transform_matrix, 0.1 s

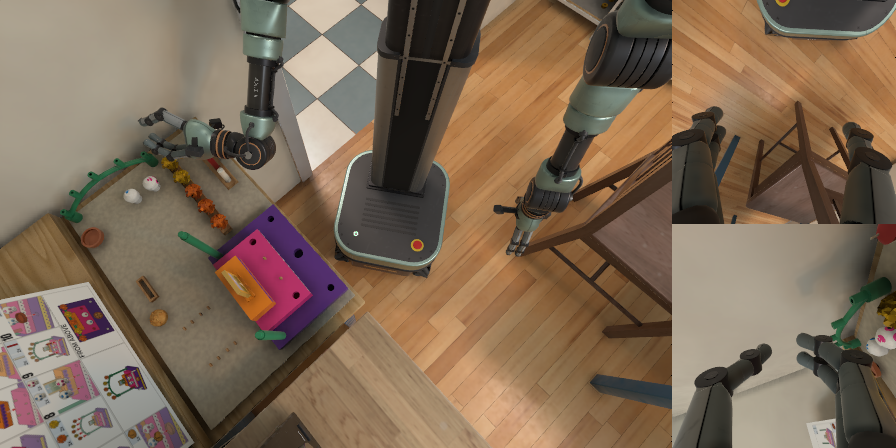R 201 -544 949, 1 -100 5, 41 -4 -91, 27, tips 0 -22 146, 12 21 147, -12 22 146. L 143 334 625, -3 12 -99, -100 1 4, 126, tips 0 75 145, 12 -74 147, -12 -74 147. Base. Camera 518 -25 1592, -28 -13 -95, -21 98 -7
right matrix: -0.910 0.414 0.014 0.201 -0.032 -0.038 -0.999 -0.544 -0.413 -0.909 0.048 0.949; gripper: 0.027; thumb: 0.000 -0.022 0.146; index: 0.012 0.021 0.147; middle: -0.012 0.022 0.146
left matrix: -0.014 -0.999 -0.035 0.143 -0.992 0.009 0.123 0.334 -0.123 0.036 -0.992 0.625; gripper: 0.126; thumb: 0.000 0.075 0.145; index: 0.012 -0.074 0.147; middle: -0.012 -0.074 0.147
base: 0.000 0.000 0.000

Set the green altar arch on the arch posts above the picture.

right matrix: -0.791 0.603 -0.106 0.209 0.091 -0.055 -0.994 -0.555 -0.605 -0.796 -0.011 0.948; thumb: 0.000 -0.023 0.146; index: 0.012 0.022 0.147
left matrix: -0.014 -0.999 -0.034 0.144 -0.992 0.009 0.123 0.333 -0.123 0.036 -0.992 0.625
